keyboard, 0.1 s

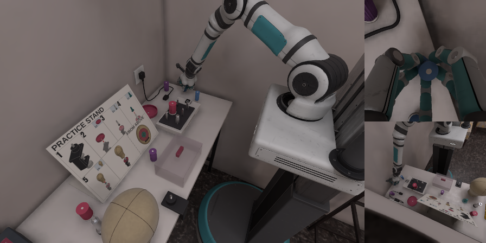R 42 718 1069, -14 85 51, 98 20 -6, 22, tips 0 -18 146, 21 -6 146, 11 16 146, -10 16 147, -18 -6 146. Base. Camera 772, 2 70 71, 100 -3 0

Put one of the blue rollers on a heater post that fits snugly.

> r2 x15 ring -1 -2 0
